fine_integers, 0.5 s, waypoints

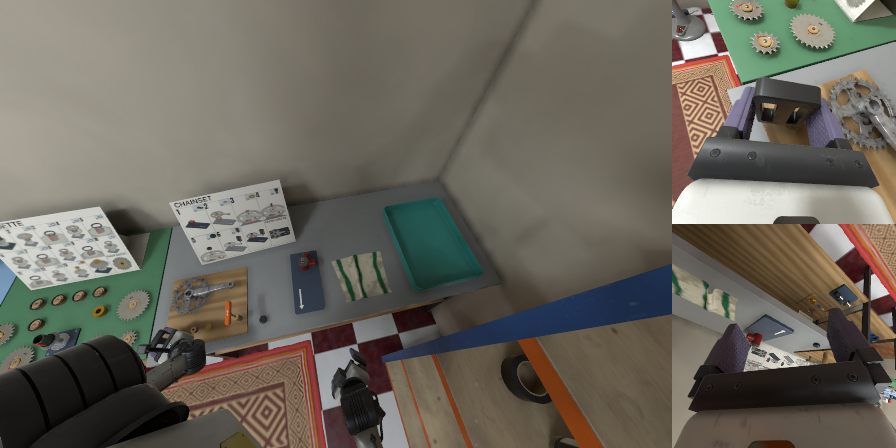R 238 16 129, 30 36 -88, -94 -2 -33, 94. L -54 564 84, -28 87 -41, 95 31 0, 61. Base. Head 35 57. Camera 217 40 949, 44 31 -84, 58 -81 0
23824,1588,12935,-19519,17909,307,9400,-5448,56413,8373,-12265,-16918,-7911,6150,0,0,0,6188,9994

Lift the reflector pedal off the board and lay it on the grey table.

23838,1593,12999,-19580,17854,267,9400,-5314,55982,10104,-12268,-16931,-7891,5120,8,10,1,6211,9996
